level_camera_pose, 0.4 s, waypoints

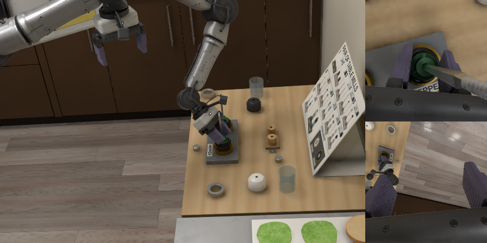R -222 664 1273, 0 100 0, -89 0 -45, 94. L 4 1207 1629, 61 71 -35, -48 -2 -88, 37. Base. Camera 2127, -6 57 82, 99 11 0
R444666568500600500411500455094 L501802657561571465452498412037 B500500500

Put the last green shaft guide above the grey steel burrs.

L501802657561571465452498412076
